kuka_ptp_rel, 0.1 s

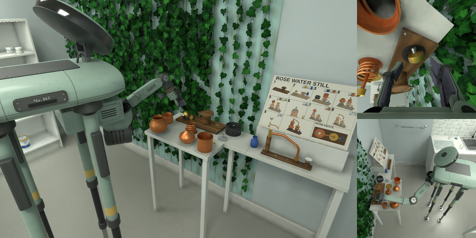R joints -69 81 66 64 91 82 -123, 832 358 108, 45 -24 -86, 71 68 19, 64. Torso joints 592. Base. Camera -50 -824 724, 52 73 -44, 81 -59 -2

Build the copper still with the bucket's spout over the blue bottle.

PTP_REL {A1 -0.31, A2 -0.51, A3 -0.35, A4 -0.02, A5 -0.51, A6 -0.29, A7 -2.74}
